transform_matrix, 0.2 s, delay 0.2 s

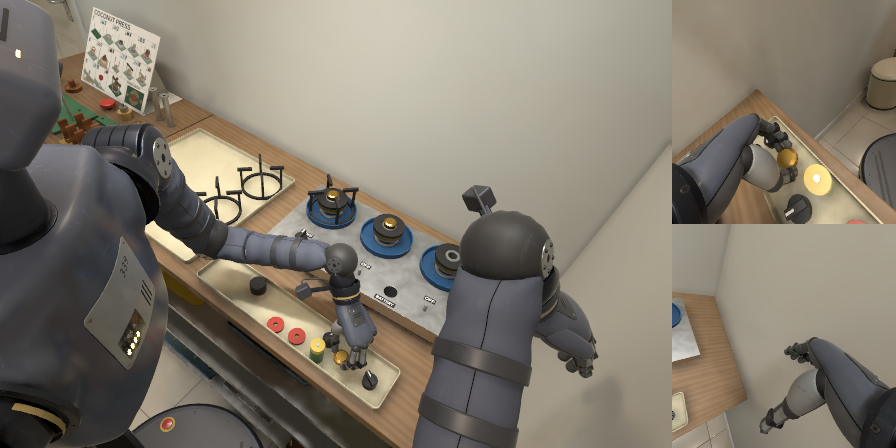R 608 -59 432, 0 0 -100, 100 0 0, 96, tips 15 -12 123, 21 106 124, 4 106 125, -13 107 122, -28 104 102. L 433 116 54, -16 -11 -98, -55 83 0, 27, tips 15 -25 124, 24 -66 125, 6 -67 125, -10 -41 58, -21 -40 52. Base. Camera 323 -285 871, 10 70 -71, 99 -6 9
right matrix: 0.000 1.000 -0.001 0.608 1.000 0.000 0.000 -0.059 0.000 -0.001 -1.000 0.432; gripper: 0.096; thumb: 0.015 -0.012 0.123; index: 0.021 0.106 0.124; middle: 0.004 0.106 0.125; ring: -0.013 0.107 0.122; little: -0.028 0.104 0.102
left matrix: -0.819 -0.551 -0.162 0.433 -0.540 0.835 -0.108 0.116 0.195 -0.001 -0.981 0.054; gripper: 0.027; thumb: 0.015 -0.025 0.124; index: 0.024 -0.066 0.125; middle: 0.006 -0.067 0.125; ring: -0.010 -0.041 0.058; little: -0.021 -0.040 0.052
base: 0.000 0.000 0.000

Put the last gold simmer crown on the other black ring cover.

right matrix: 0.000 1.000 -0.001 0.608 1.000 0.000 -0.001 -0.059 -0.001 -0.001 -1.000 0.432
left matrix: -0.679 -0.721 -0.138 0.488 -0.705 0.693 -0.147 0.152 0.202 -0.003 -0.979 0.137; gripper: 0.012; thumb: 0.017 -0.039 0.120; index: 0.023 -0.058 0.124; middle: 0.006 -0.061 0.123; ring: -0.011 -0.042 0.057
